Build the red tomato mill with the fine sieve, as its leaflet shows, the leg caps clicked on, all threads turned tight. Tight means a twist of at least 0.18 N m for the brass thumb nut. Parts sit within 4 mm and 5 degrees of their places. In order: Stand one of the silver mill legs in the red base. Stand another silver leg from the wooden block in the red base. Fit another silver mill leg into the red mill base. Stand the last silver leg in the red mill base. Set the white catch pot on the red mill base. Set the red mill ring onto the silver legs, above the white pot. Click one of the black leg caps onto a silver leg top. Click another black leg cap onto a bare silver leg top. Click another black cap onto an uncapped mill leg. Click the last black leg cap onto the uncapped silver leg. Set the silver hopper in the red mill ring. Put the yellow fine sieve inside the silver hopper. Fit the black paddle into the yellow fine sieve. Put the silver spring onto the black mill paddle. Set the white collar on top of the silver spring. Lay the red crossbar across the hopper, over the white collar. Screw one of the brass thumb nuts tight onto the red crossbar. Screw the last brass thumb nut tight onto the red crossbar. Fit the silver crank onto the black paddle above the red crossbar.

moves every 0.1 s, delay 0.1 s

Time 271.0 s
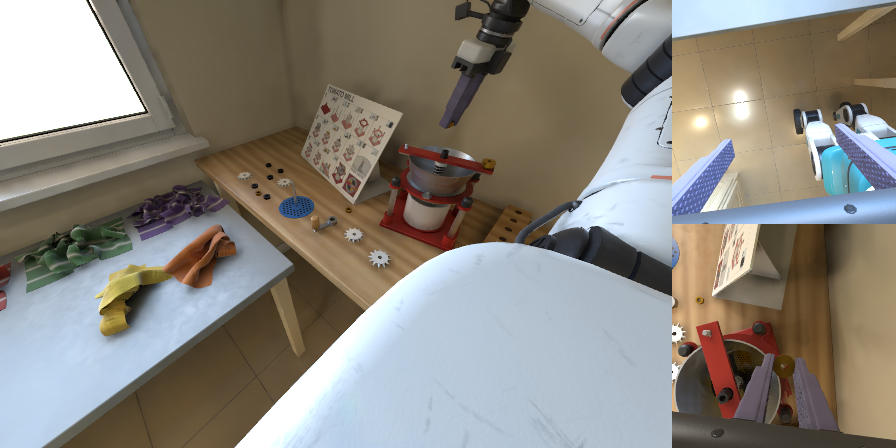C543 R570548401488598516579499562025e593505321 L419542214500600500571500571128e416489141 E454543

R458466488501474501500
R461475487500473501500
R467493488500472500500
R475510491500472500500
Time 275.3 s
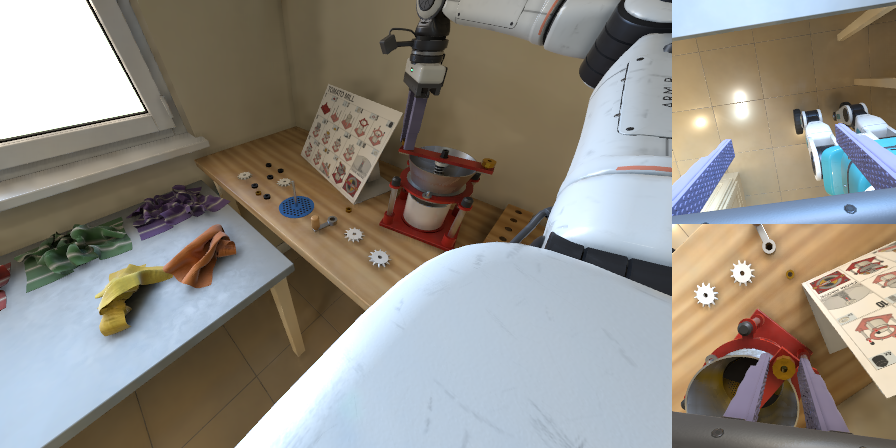C543 R547561391500600500503500600036e585504327 L419542214500600500571500571128e416489141 E454543

hold
hold
hold
hold
R500500500500522499500
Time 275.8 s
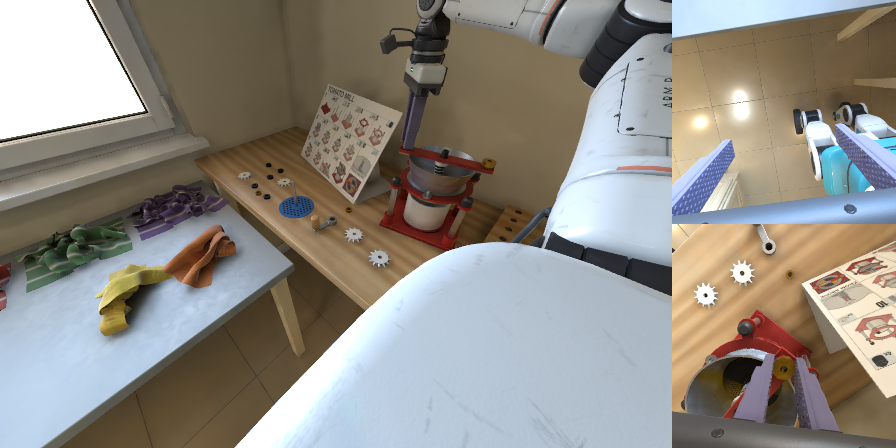C543 R547561391500600500503500600025e585504327 L419542214500600500571500571128e416489141 E454543

R501500500500544499500
R500500500500552500500
R500500500500553500500
R500500500500553500500e496489497
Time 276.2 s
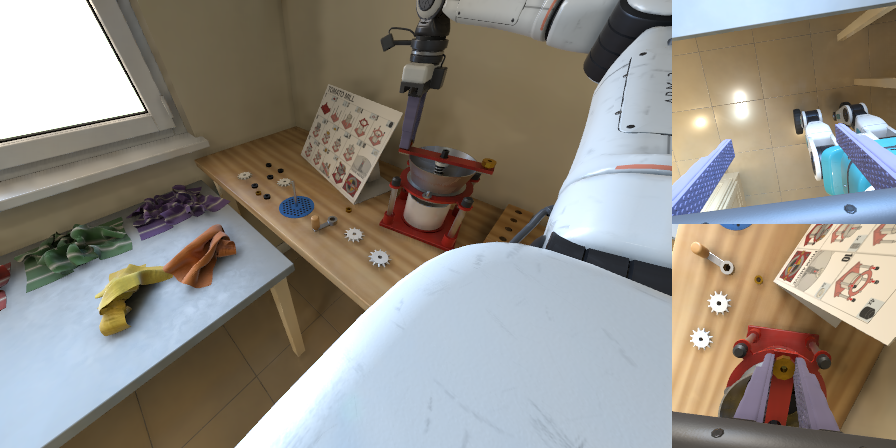C543 R547562391500600500570500572025e584502326 L419542214500600500571500571128e416489141 E454543

R500500500500552500500
R500500500500552500500
R500500500500553500500
R500500500500553500500
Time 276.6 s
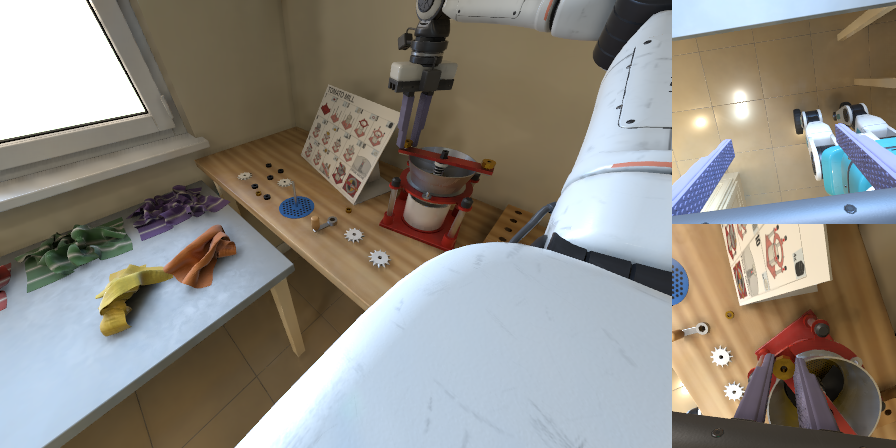C543 R547562391500600500600500500025e582498325 L419542214500600500571500571128e416489141 E454543

R500500500500552500500e492488496
R500500500500552500500
R500500500500553500500
R500500500500553500500
